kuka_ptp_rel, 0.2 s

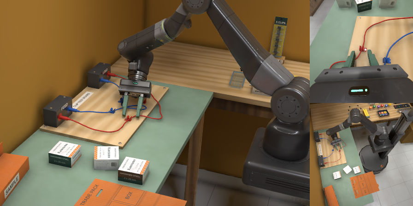R joints 11 59 65 44 82 50, 596 6 827, -15 73 -66, 98 20 0, 38. Torso joints 414. Base. Camera 20 1468 1662, 28 -85 -45, -94 -34 5

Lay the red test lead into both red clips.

PTP_REL {A1 -0.18, A2 -0.19, A3 0.21, A4 0.10, A5 -0.14, A6 0.07}
GRIP(37.7)
